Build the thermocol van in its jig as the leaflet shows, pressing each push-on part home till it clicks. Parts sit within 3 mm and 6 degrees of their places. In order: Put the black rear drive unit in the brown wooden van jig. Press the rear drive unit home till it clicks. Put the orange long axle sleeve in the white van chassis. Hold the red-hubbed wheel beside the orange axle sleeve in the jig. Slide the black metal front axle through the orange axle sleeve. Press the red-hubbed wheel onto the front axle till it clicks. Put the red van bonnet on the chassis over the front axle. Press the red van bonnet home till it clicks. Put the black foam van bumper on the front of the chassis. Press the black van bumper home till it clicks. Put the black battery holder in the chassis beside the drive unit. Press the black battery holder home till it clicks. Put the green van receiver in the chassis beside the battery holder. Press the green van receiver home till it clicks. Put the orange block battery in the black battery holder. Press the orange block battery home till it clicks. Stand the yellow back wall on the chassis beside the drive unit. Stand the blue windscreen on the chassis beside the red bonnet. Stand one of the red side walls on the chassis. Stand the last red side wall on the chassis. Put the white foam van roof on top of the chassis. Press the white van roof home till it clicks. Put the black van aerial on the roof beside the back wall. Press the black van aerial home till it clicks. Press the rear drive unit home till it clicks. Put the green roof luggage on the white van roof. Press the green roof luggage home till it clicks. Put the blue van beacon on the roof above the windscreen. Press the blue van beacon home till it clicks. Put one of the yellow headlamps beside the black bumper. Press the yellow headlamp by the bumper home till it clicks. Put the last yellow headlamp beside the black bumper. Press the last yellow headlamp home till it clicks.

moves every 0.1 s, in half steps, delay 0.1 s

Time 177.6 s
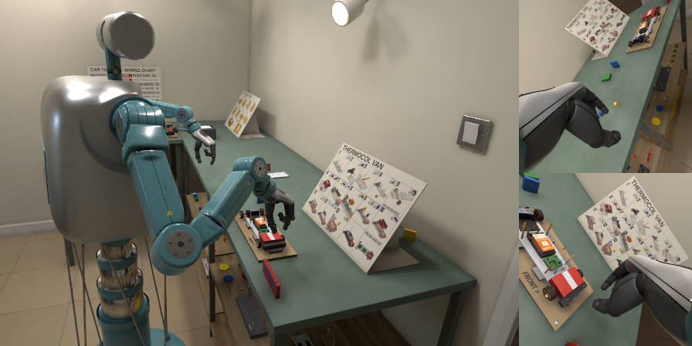C520 R520625472506600492584499555011t515528624i515566625m506543574e459606408 L445623610499600498403499523025t515481624i515425626m506457574e352563623

hold
hold
hold
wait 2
B500498501
B499494502
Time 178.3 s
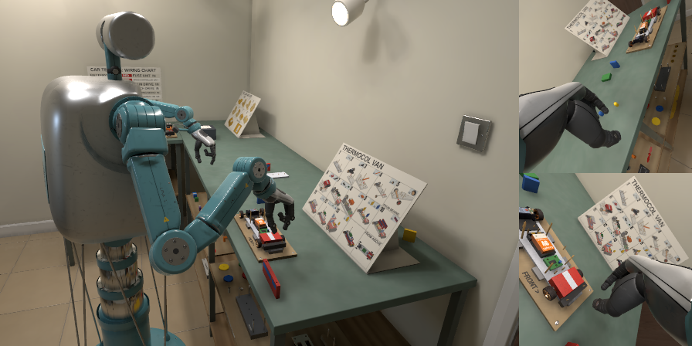C520 R520625472506599492584499555011t515528624i515566625m506543574e457609411 L445623610499600498403499523025t515481624i515425626m506457574e352563623

B497488503
B496482505
B495476507
B493470508
B492465509
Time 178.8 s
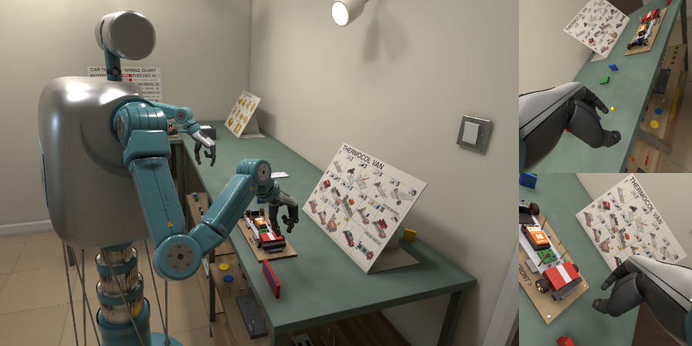C520 R523625466506599492583499556011t515528624i515566625m506543574e463609402 L446623602499600498402499521025t515481624i515425626m506457574e353563612

B492461511
B491457513
B490452514
B489448514
B488444515
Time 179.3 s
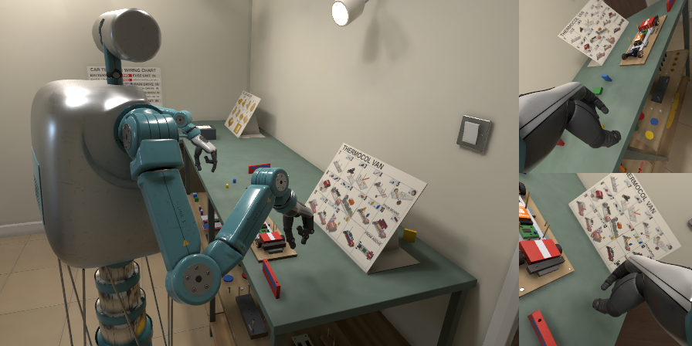C520 R534625450507599492580499560011t515528624i515566625m506543574e477609382 L450623582499600498401500516025t515481624i515425626m506457574e357563586

B487440517
B487437518
B487435518
B487434518
B486432519
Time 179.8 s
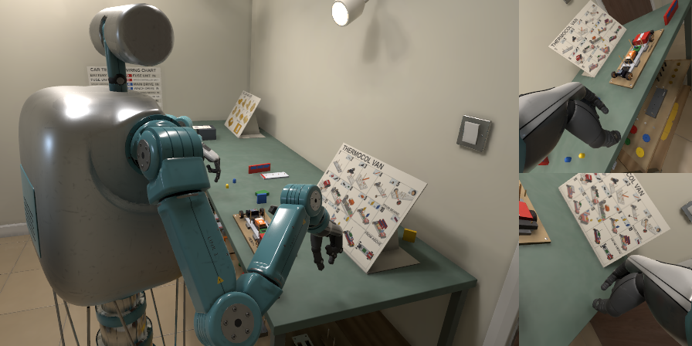C520 R550625426507599493576499565011t515528624i515566625m506543574e498609355 L458623553499600498400499510025t515481624i515425626m506457574e365563550

B486431520
B485430520
B485429520
B486430520
B486431519
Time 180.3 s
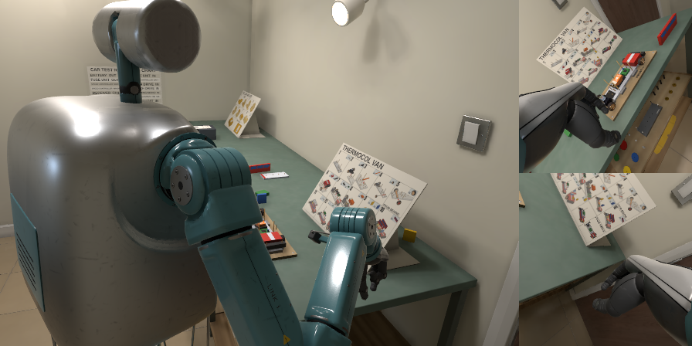C520 R570625402508599493570499571011t515528624i515566625m506543574e524609327 L468623521499600498400499502025t515481624i515425626m506457574e376563511

B486432519
B486434519
B487436518
B487438517
B488441516
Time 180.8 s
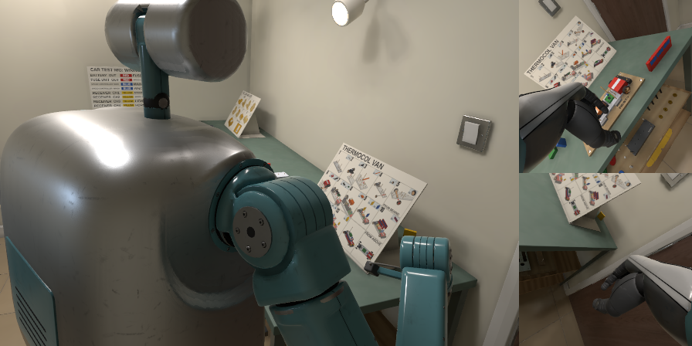C520 R590625380508599494565499576011t515528624i515566625m506543574e550609303 L481623492500600498400499495025t515481624i515425626m506457574e389563475

B489445515
B489449515
B490453514
B491458512
B492462510
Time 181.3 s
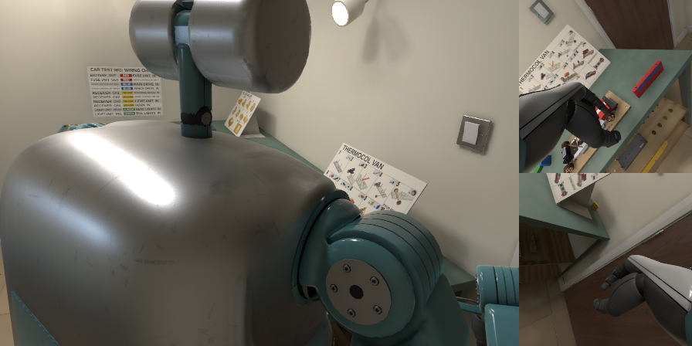C520 R608625365508600494561499580011t515528624i515566625m506543574e571609285 L492623470500600498401499489025t515481624i515425626m506457574e400563449

B493467509
B494473508
B495478506
B496484505
B498489503
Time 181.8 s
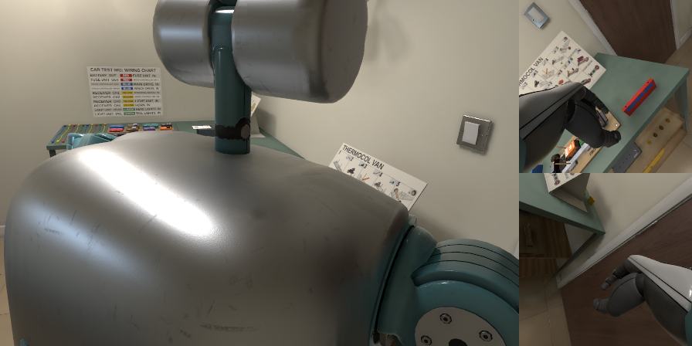C520 R617625356508600495558499581011t515528624i515566625m506543574e582609277 L498623458500600498401499486025t515481624i515425626m506457574e407563436

B499495501
B501497504
B505493514
B510486526
B515480538
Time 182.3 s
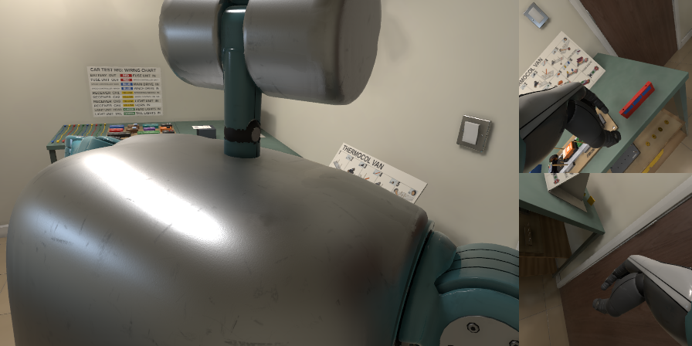C520 R620625359509599495555499583011t515528624i515566625m506543574e589609280 L497623457500600498402500483025t515481624i515425626m506457574e407563431

B519474548
B522470557
B526467565
B528464570
B529462573
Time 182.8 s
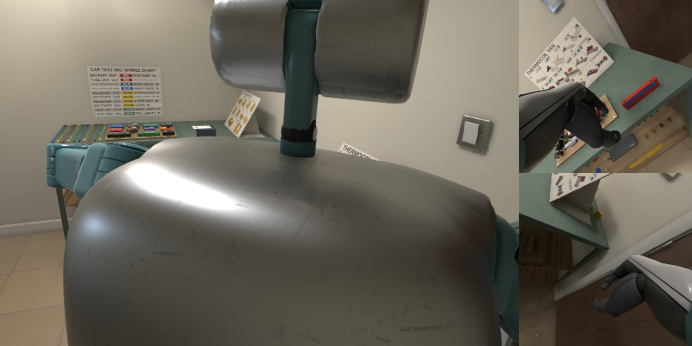C520 R631625392510599497534499594011t515528624i515566625m506543574e618609306 L489623457500600498409500460025t515481624i515425626m506457574e407563412

B530462575
B530463574
B529464571
B526467566
B523470559
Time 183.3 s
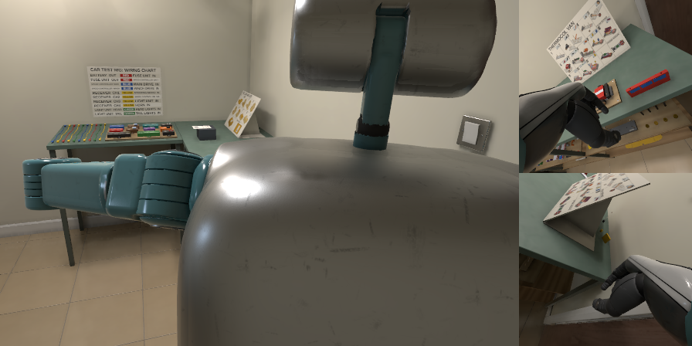C520 R634625428510599499509500600011t515528624i515566625m506543574e645609345 L480623456501600498422499438025t515481624i515425626m506457574e412563389

B520474550
B516479540
B511485529
B506491517
hold
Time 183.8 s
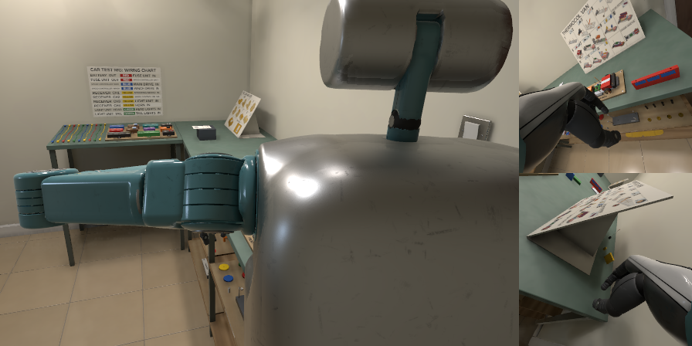C520 R631625451510600501493500600011t515528624i515566625m506543574e654609367 L475623454501600498433499426025t515481624i515425626m506457574e417563378

hold
hold
hold
hold
R504506524500502504500
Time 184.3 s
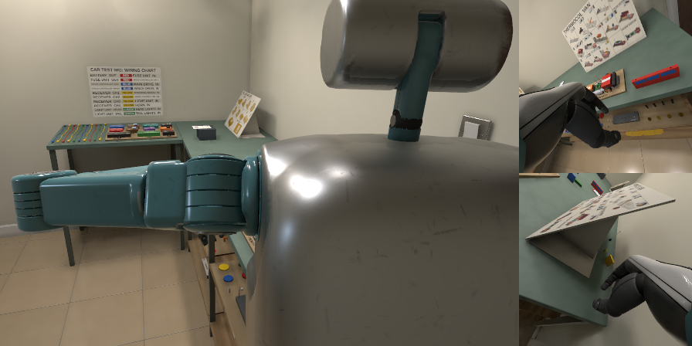C520 R631625451510599501493499600011t515528624i515566625m506543574e653609367 L474623453501600498433499426025t515481624i515425626m506457574e417563378

R506512553501504508500
R510518577501506510500
R511522591503508514500
R511524595503508516500
R508524595505510514500
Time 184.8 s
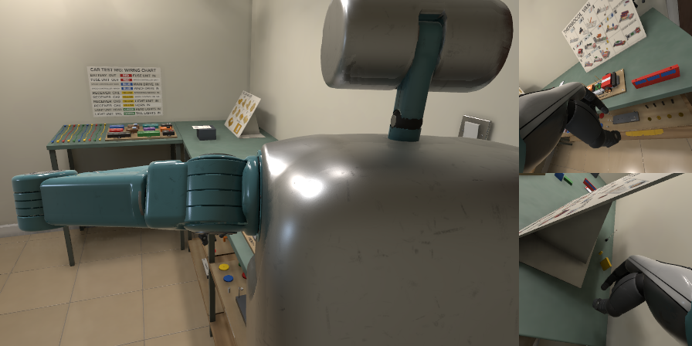C520 R633629469501600502498498600011t515528624i515566625m506543574e649610381 L474623453501600498433499426025t515481624i515425626m506457574e417563378

R507522589509510515500
R504520579509510513500
R501516566511510513500
R497510560513510511500
R492506556517510509500
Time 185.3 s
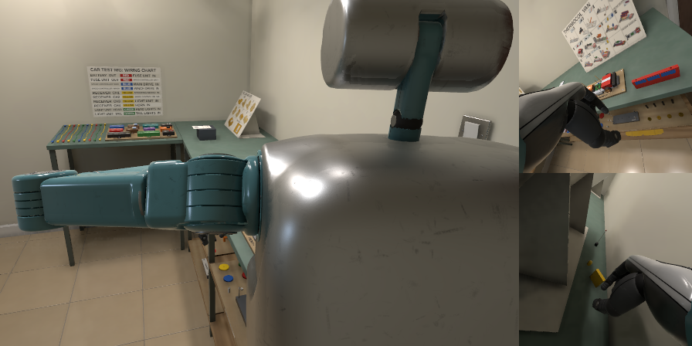C520 R633635490488599509507492599011t515528624i515566625m506543574e642609394 L474623453501600498433499426025t515481624i515425626m506457574e417563378

R484504553517510507500
R487504541513512507500
R490504527510512505500
R495504512
hold
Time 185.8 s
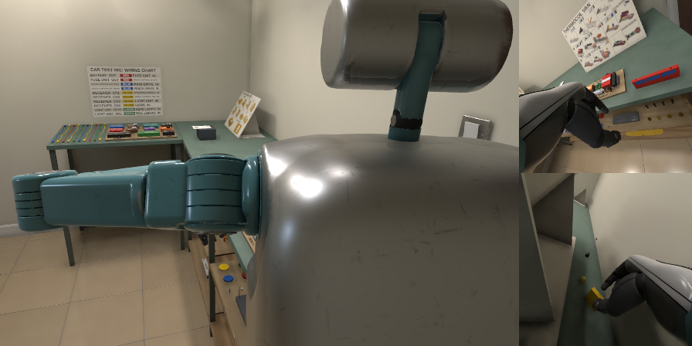C520 R630636502484596521518482597011t515528624i515566625m506543574e636611398 L474623453501600498433499426025t515481624i515425626m506457574e417563378

R500500500
hold
hold
R500506506500512500500
R501512510498522500500
R499518510498526500500
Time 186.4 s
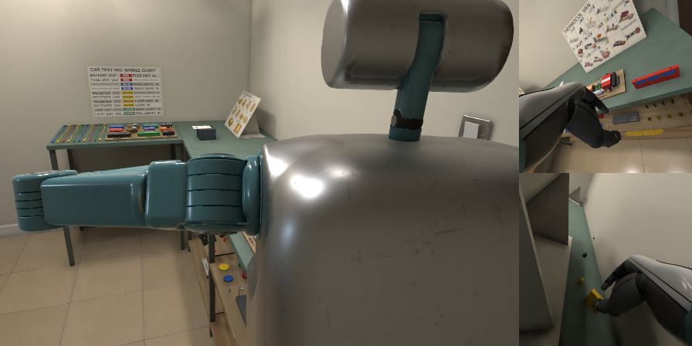C520 R631637503486596522525482595011t515528624i515566625m506543574e633611398 L474623453501600498433499426025t515481624i515425626m506457574e417563378

R499522508498524500500
R500522504498518500500
R502516502498512500500
hold
hold
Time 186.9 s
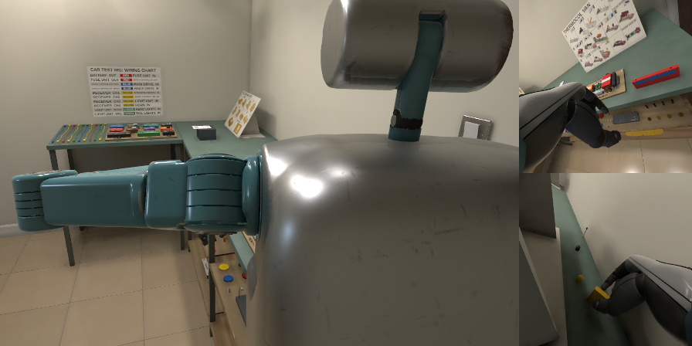C520 R631641504488597523539483591011t515528624i515566625m506543574e628613400 L474623453501600498433499426025t515481624i515425626m506457574e417563378

R500502500
hold
Rt500503500i500498500
Rt500505500i500496500
hold
Rt500504500i500496500
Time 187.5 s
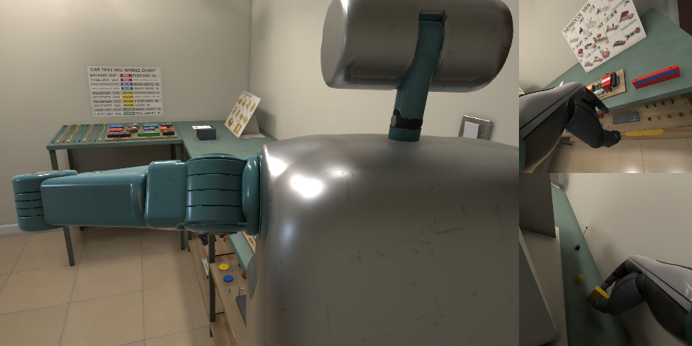C520 R631642504489597523539483591007t515531624i515564625m506543574e628613400 L474623453501600498433499426025t515481624i515425626m506457574e417563378

Rt500504500i500496500
Rt500504500i501496500
Rt500504500i501495500
Rt500504500i501495500
Rt500502499i500498499
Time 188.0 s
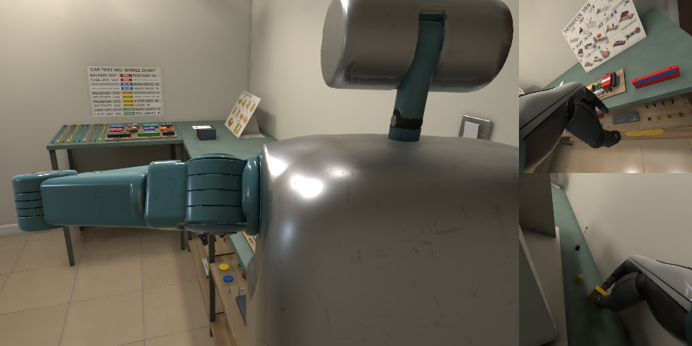C520 R631642504489597523539483591000t515536625i516559626m506543575e628613399 L474623453501600498433499426025t515481624i515425626m506457574e417563378

Rt500505498i500495498m500500498
Rt501509496i501491496m500500497
Rt501510497
R500498500m500500497
R500494500m500500497
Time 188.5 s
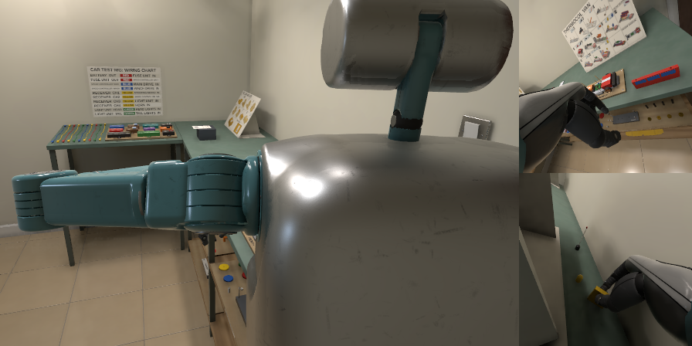C520 R631642504489597522539483591000t515538624i516556625m506543572e628613399 L474623453501600498433499426025t515481624i515425626m506457574e417563378

R500490498m500500497
R503490486502490500500m500500497
R504492470504480500500
R508488454504472502500m500500497
R506484444502470502500
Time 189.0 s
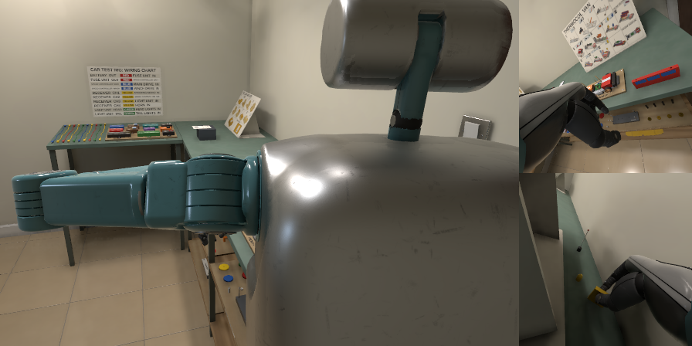C520 R631639498485596523527482594000t515538624i516556625m506544568e634614393 L474623453501600498433499426025t515481624i515425626m506457574e417563378

R505480436500470500500m500500497
R502476426496474498500
R499472414492480495500m500500497
R495470405489484491500
R494468401485490489500
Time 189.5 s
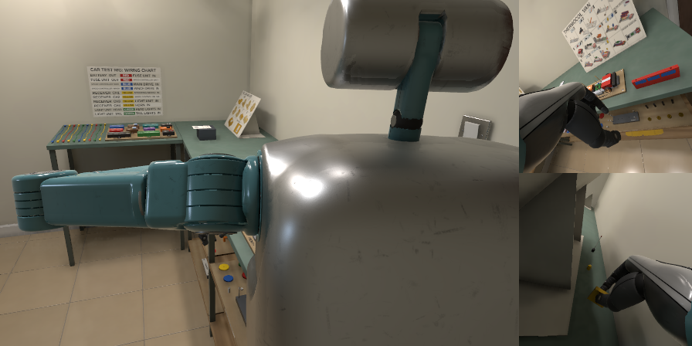C520 R632633480484597517507484598000t515538624i516556625m506544564e647613378 L474623453501600498433499426025t515481624i515425626m506457574e417563378

R492468401483494487500t502508497m500501499
R490468399483498485500
R492470401485500485500e517492459
R492476419487500487500e513494469
R494482443489500491500e509492483
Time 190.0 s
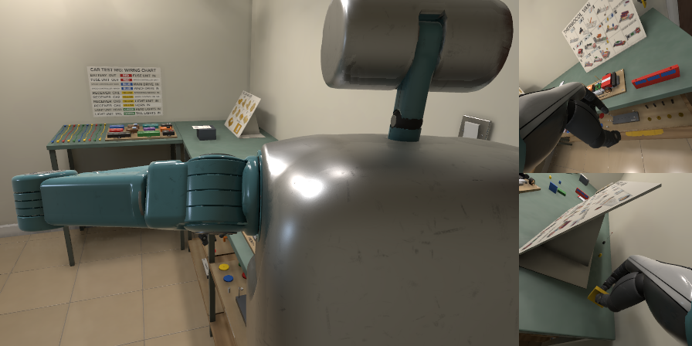C520 R629625453497600504502496600000t515538623i516556625m507545563e652610365 L474623453501600498433499426025t515481624i515425626m506457574e417563378

R498490470493500493500
hold
hold
hold
B499502497
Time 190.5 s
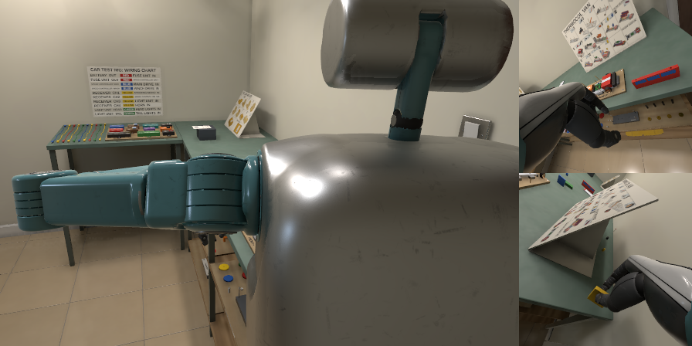C520 R629623447501600500502500600000t515538623i516556625m507545563e653609364 L474623453501600498433499426025t515481624i515425626m506457574e418563378

B496505490
R498500500 B493510479
B489515467
B486520457
B483525448
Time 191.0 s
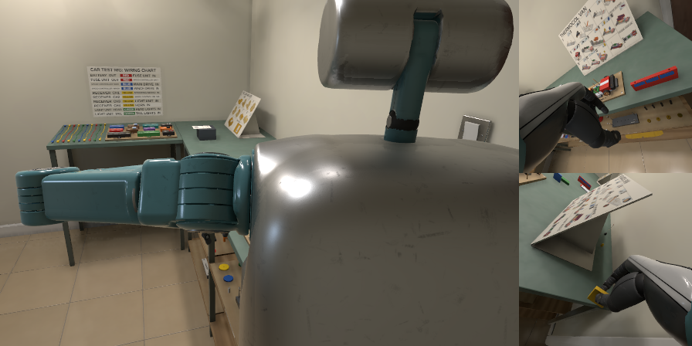C520 R632623434501600500511500599000t515538623i516556625m507545563e648609349 L479623455501600498426499433025t515481624i515425626m506457574e415563386

B481529441
B479532434
B478534429
B477536426
B476536424
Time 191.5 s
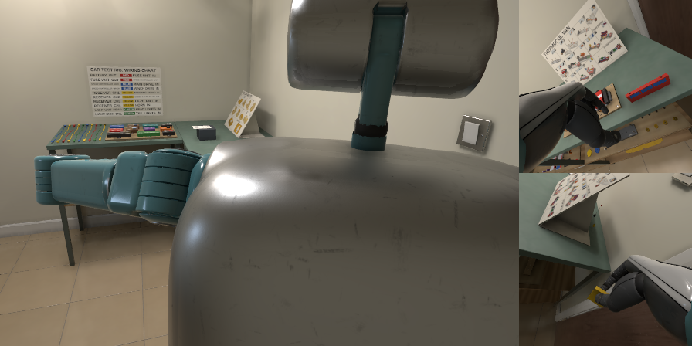C520 R634623402500600500534500594000t515538623i516556625m507545563e627609312 L489623458500600498413499452025t515481624i515425626m506457574e411563407

B476536424
B477536426
B478534429
B479532434
B481529441
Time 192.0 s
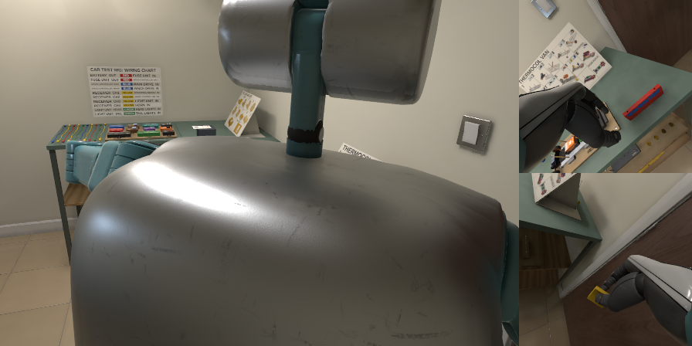C520 R626623363501600500559500581000t515538623i516556625m507545563e595610279 L503623457500600498402499478025t515481624i515425626m506457574e414563431

B483524448
B486520457
B489515467
B493510478
B497505489
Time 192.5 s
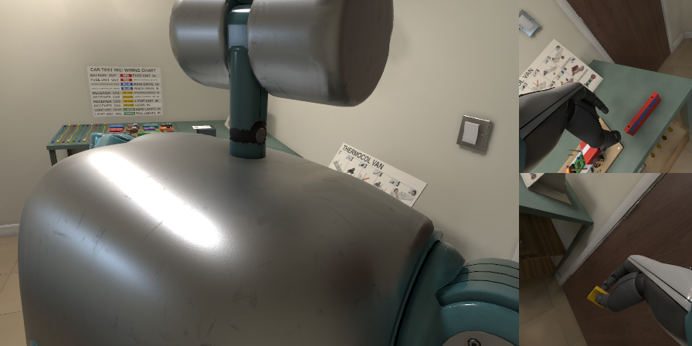C520 R616623342501600500572500569000t515538623i516556625m507545563e574610265 L511623455499600498400499495025t515481624i515425626m506457574e418563443

B499503496
B500505497
B500511494
B500518491
B500524487
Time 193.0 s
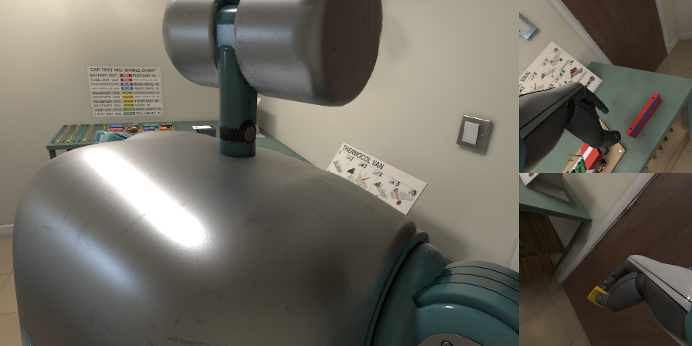C520 R613623341500600500574500567000t515538623i516556625m507545563e569609267 L511623457499600498400499498025t515481624i515425626m506457574e417563447

B499529484
B499534481
B500539478
B501544475
B501548473
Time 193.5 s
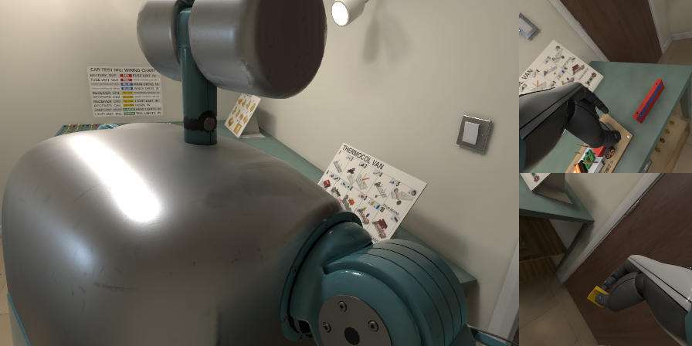C520 R600623344500600500578500562000t515538623i516556625m507545563e549609274 L507623467499600498400499505025t515481624i515425626m506457574e412563466

B500552471
B500556468
B501559466
B501562465
B501565464
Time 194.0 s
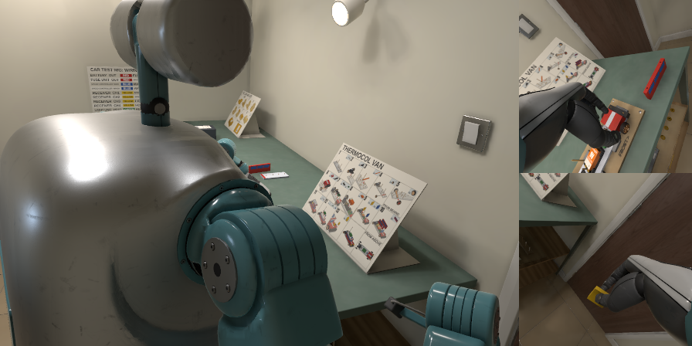C520 R577623353500600500586500551000t515538623i516556625m507545563e519610289 L501623488499600498402499518025t515481624i515425626m506457574e407563497

B501567462
B502569461
B502571460
B501572460
B501572460
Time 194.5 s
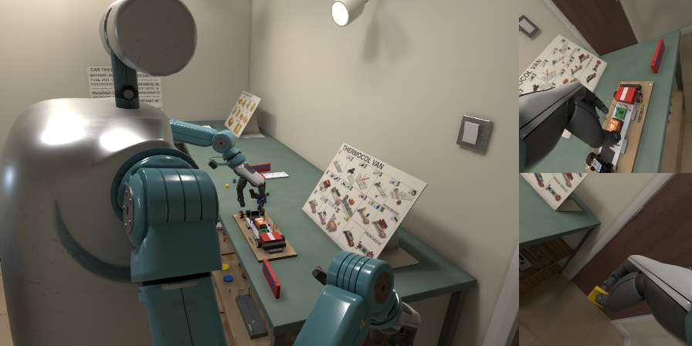C520 R555623365500600500592500539000t515538623i516556625m507545563e486610312 L498623509499600498405499532025t515481624i515425626m506457574e406563535

B502571459
B502571459
B501570460
B501569462
B501567463
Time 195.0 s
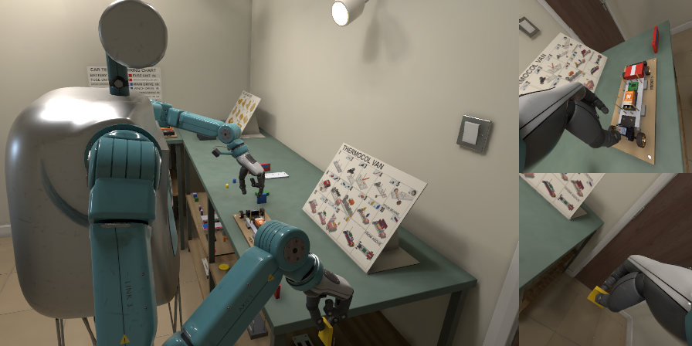C520 R532623382500600500597500524000t515538623i516556625m507545563e455610341 L498623534499600499411499546025t515481624i515425626m506457574e412563573

B501565463
B501562464
B501559467
B501556469
B500552471
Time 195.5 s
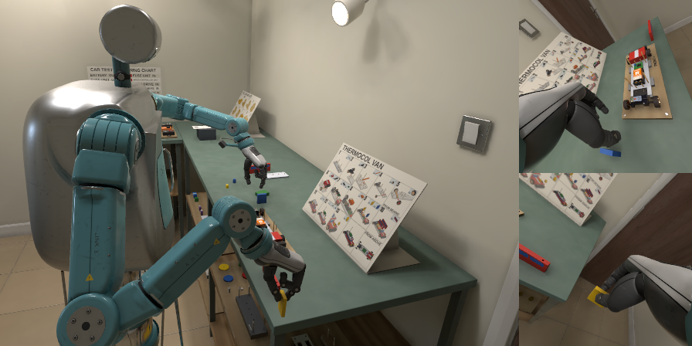C520 R514623401500600499599500510000t515538623i516556625m507545563e433610369 L501623555498600499418499558025t515481624i515425626m506457574e421563605

B500547473
B500543476
B500538478
B500533481
B500528484
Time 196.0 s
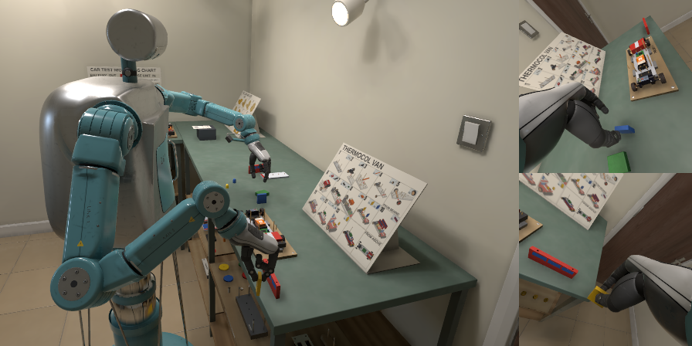C520 R503623415500600499600500501000t515538623i516556625m507545563e420610390 L505623569498600499424499565025t515481624i515425626m506457574e429563626

B500523487
B500517491
B500511494
B500506497
hold
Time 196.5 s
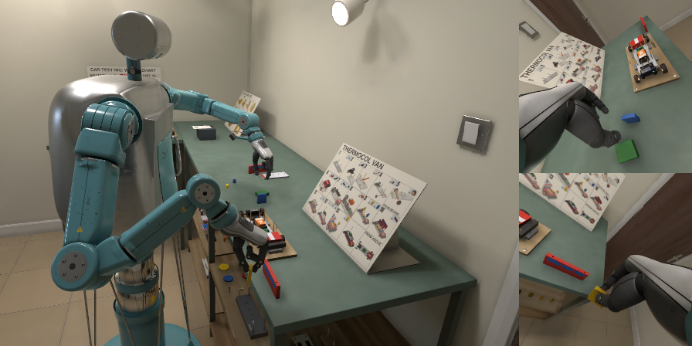C520 R499623421500600499600500497000t515538623i516556625m507545563e416610398 L507623575498600499427499568025t515481624i515425626m506457574e433563633

hold
R500500502500498500500
R501498516500492500500
R500494532502482500500
R501494548504472500500
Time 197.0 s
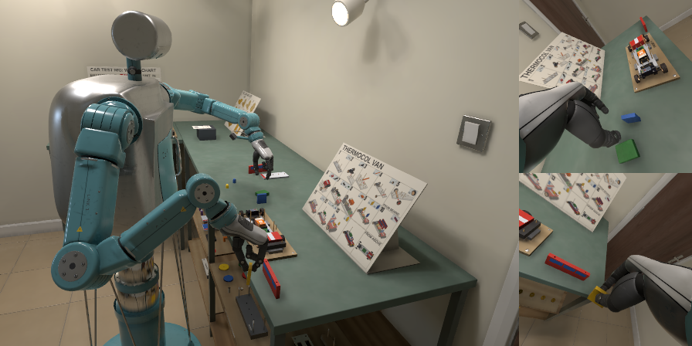C520 R500623423500600499600500501000t515538623i516556625m507545563e417609397 L507623575498600499427499568025t515481624i515425626m506457574e433563633

R502494558504466500500
R502494562504466500500
R500494564504466500500
R500494564506464500500
R502494562506464502500
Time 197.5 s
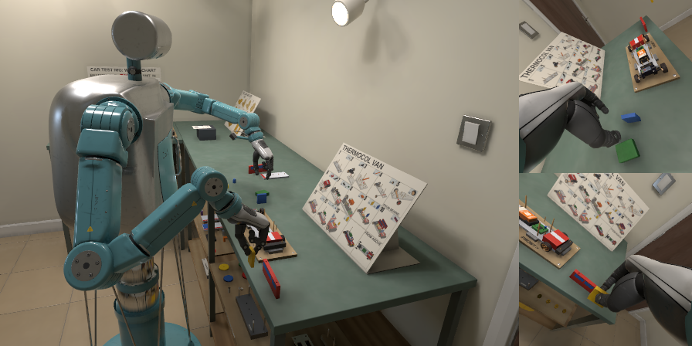C520 R500621439500600503595500532000t515538623i516556625m507545563e425609398 L507623575498600499427499568025t515481624i515425626m506457574e433563633

R504496562504464502500
R504496564504464502500
R502496564506464502500
R502496564506464502500e542506527
R502496564504464502500
